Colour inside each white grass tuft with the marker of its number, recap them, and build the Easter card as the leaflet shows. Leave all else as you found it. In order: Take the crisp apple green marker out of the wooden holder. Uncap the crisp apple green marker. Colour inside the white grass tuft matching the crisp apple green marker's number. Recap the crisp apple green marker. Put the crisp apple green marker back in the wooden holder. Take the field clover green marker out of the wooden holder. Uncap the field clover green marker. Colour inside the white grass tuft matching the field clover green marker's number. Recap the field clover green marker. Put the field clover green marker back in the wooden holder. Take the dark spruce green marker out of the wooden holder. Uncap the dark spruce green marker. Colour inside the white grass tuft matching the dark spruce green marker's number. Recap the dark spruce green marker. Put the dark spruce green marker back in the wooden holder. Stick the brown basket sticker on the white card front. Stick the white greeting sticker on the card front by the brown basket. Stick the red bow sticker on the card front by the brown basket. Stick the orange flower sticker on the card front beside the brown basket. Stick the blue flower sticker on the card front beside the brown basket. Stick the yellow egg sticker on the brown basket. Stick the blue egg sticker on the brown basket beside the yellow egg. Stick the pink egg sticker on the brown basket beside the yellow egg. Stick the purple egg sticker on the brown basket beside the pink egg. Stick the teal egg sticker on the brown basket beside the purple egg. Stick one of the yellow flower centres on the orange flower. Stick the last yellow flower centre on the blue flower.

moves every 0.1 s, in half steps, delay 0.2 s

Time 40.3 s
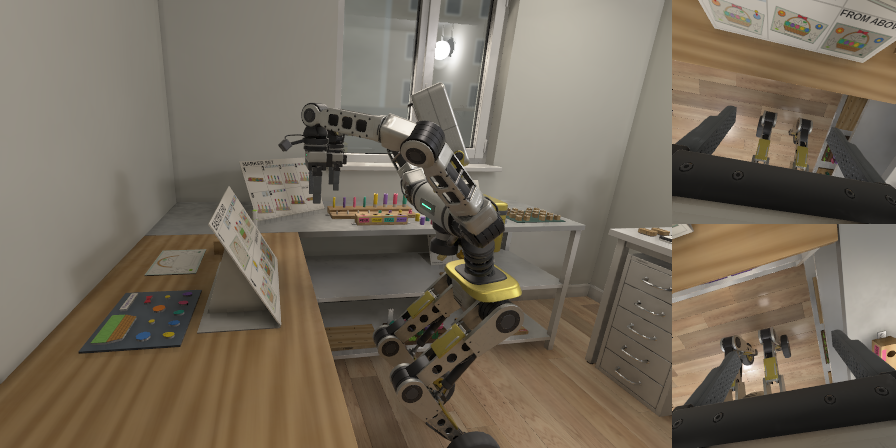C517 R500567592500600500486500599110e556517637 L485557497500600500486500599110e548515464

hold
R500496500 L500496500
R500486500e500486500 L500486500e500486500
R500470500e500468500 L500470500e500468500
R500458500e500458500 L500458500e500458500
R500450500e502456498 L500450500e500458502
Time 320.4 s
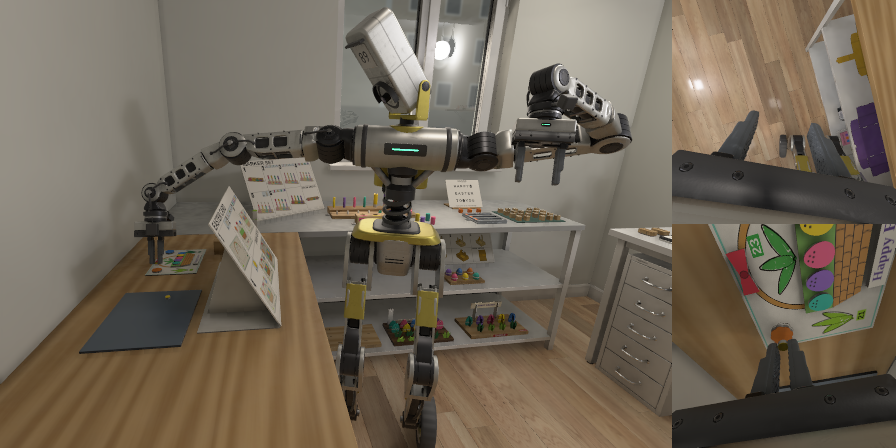C517 R363618514505595470599500517012e422529540 L605531439489594468406500533059e672506485

R500516500
R501514498
R500508500
R500504500
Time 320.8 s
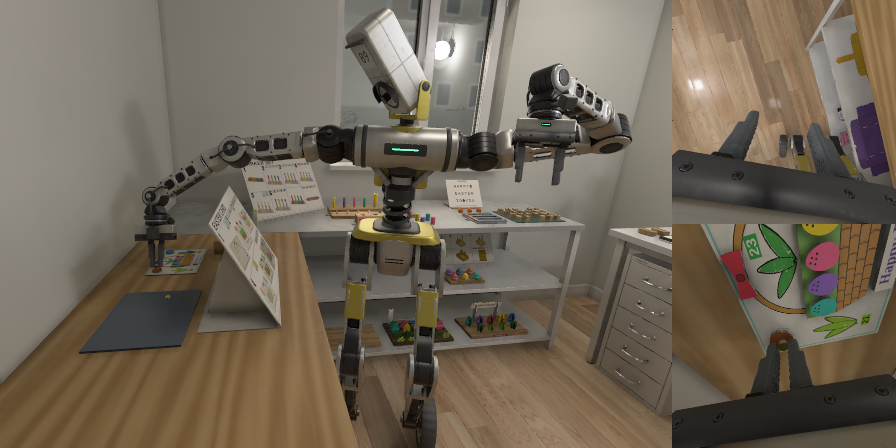C517 R363621514505595470599500517012e422532538 L604531439489594468406500533059e672506485

R500502500500500500510
R500500500500500500508
R500498500
R500484494
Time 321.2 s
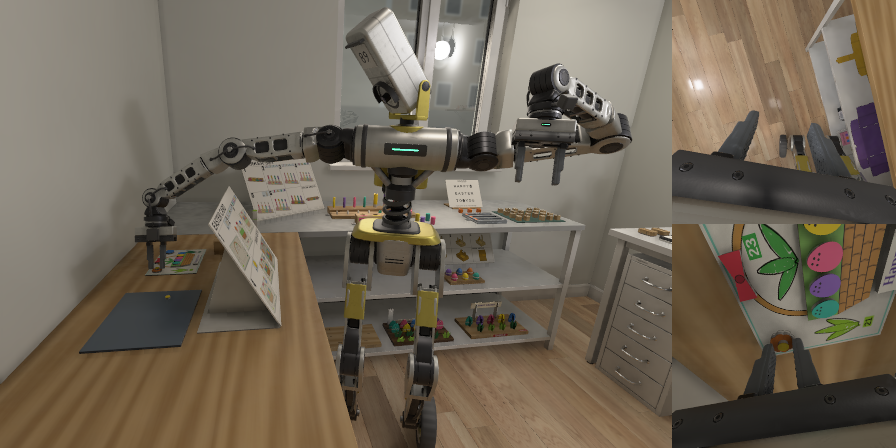C517 R363621514505595470599500517021e422533537 L604531439489594468406500533059e672506485

R500470489
R501476492
R501490498
hold
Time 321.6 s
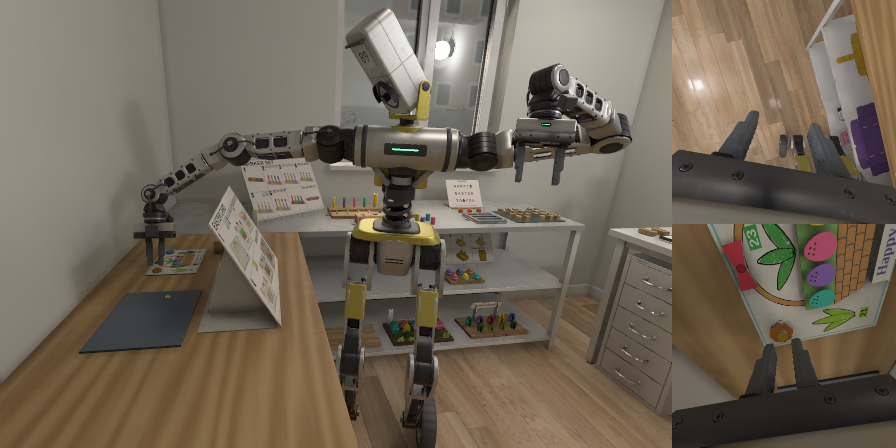C517 R363617513505595470599500517020e422529540 L605531439489594468406500533059e672506485

hold
R500500500500500500480
hold
hold
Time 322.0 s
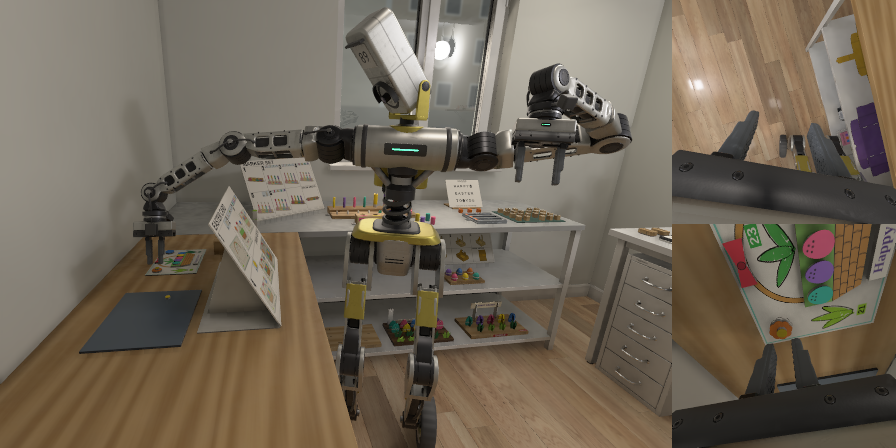C517 R363617513505595470599500517018e422528540 L605531439489594468406500533059e672506485

hold
R500502500
R500510500
R500520500
R500520500
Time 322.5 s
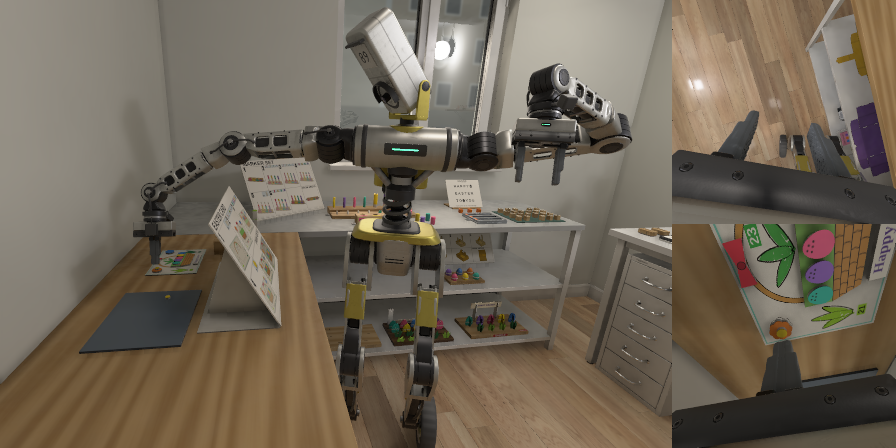C517 R363617513505595470599500517000e422529539 L605531439489594468406500533059e672506485

R500514500
R500508500
hold
hold
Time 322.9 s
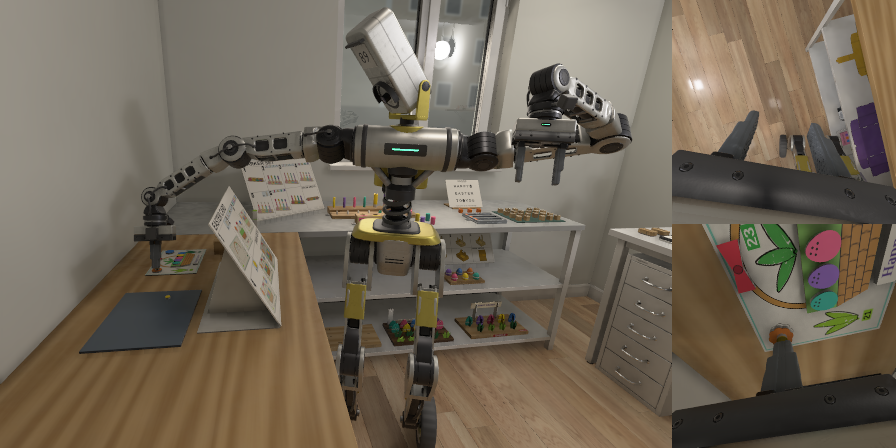C517 R363620513505595469599500517000e422532538 L605531439489594468406500533059e672506485

R500500500
R500492500
R499484497
R499476493502498501500
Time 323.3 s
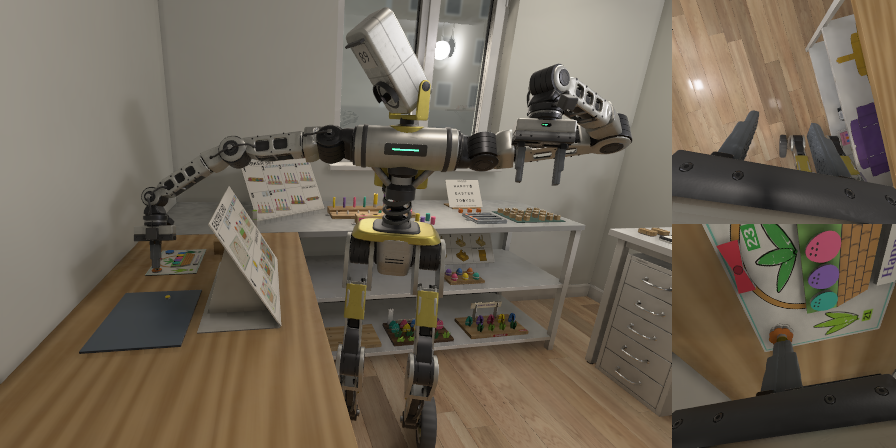C517 R363620513505595470599500517000e422531538 L604531439489594468406500533059e672506485

R496470477504494501500
R490464459507492503518
R486464438513488505500
R486466421516484509521
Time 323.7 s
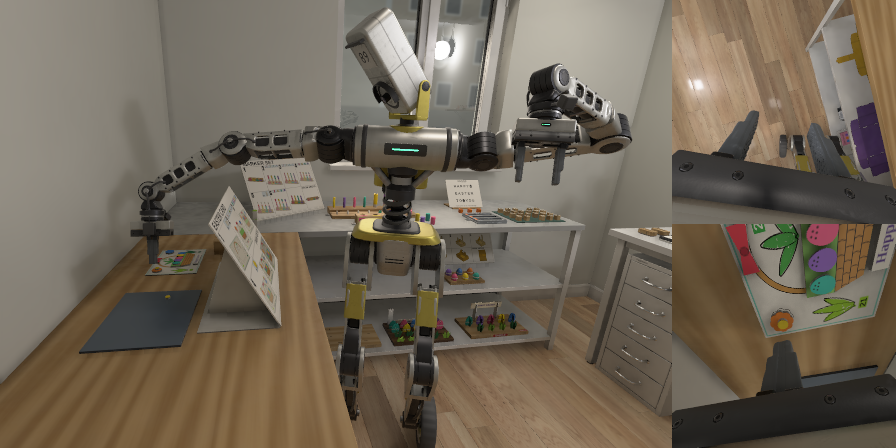C517 R362613508505596473598501521003e421528539 L604531439489594468406500533059e672506485

R496472414520480510500
R506478416522478511500
R521488422523476512500
R535498430523476512500
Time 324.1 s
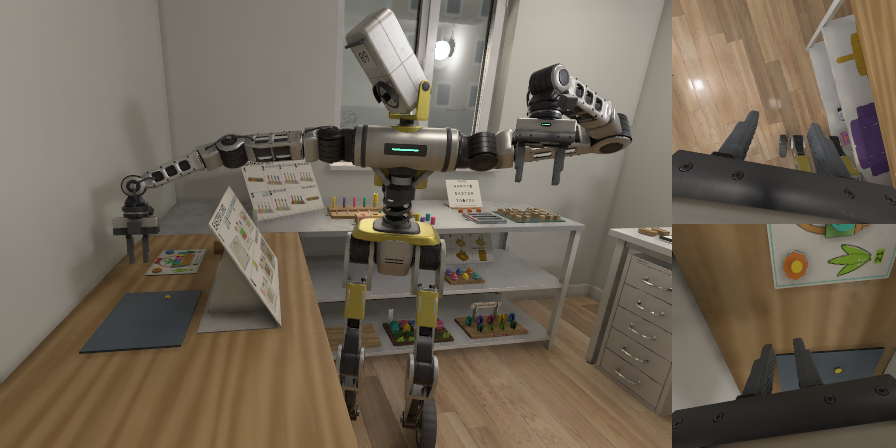C517 R361607490502599487594503535024e422530527 L604531439489594468406500533059e672506485

R554510440524476510500
R568520450524478510500
R577528464522480511500
R580534474518480509500
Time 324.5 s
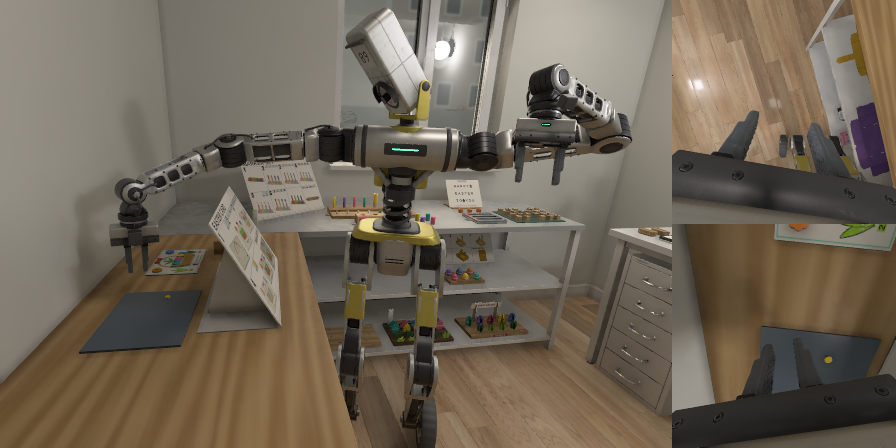C517 R372608477495600504586502551024e422529522 L604531439489594468406500533059e672506485

R571536483515484506500e501496492
R558534489511488504500
R535526493507492503500
R516520498
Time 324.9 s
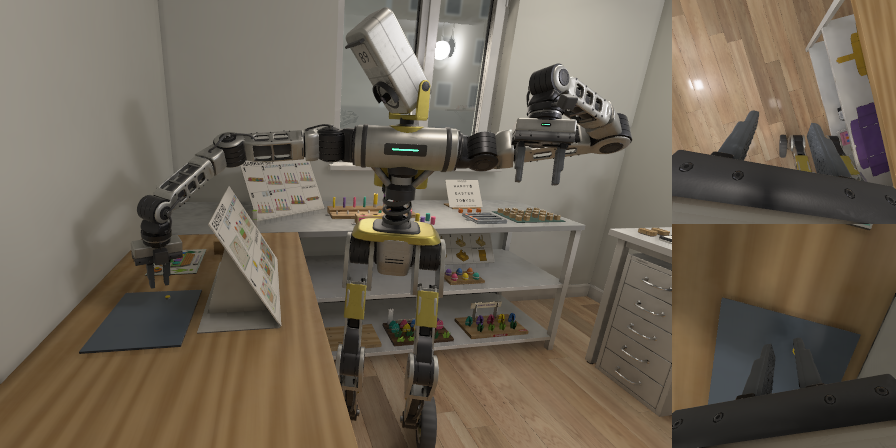C517 R387616472488598515579501561024e422528521 L605531439489594468406500533059e672506485

R504510500
hold
hold
R500504500
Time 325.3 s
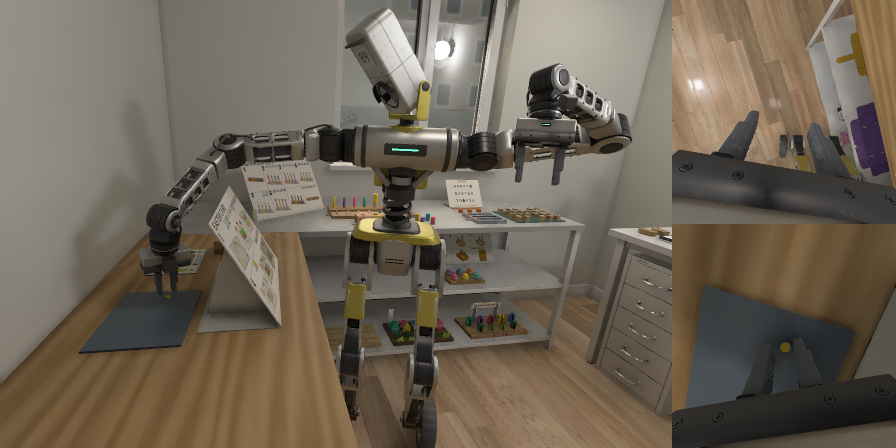C517 R389618472487598516578500562024e422529520 L604531439489594468406500533059e672506485

R500510500
R500516500
R500516500
R500512500
R500508500
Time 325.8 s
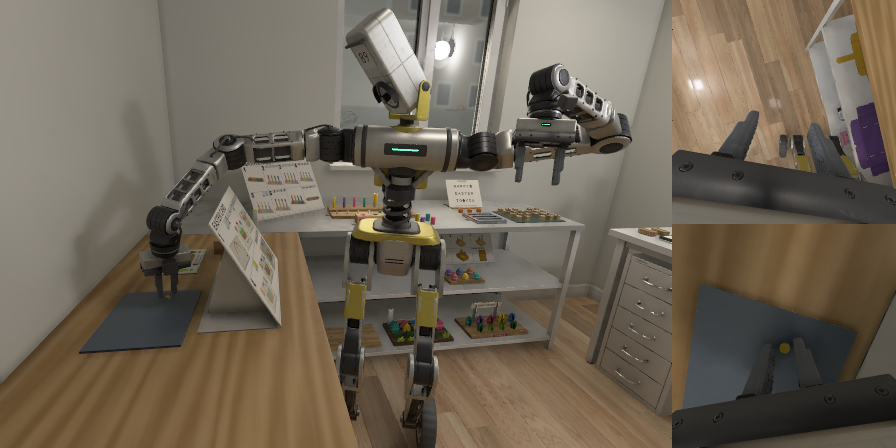C517 R389621472487598516578500563024e423530519 L604531439489594468406500533059e672506485

hold
R501502498
R501500498500500500485
R500500500
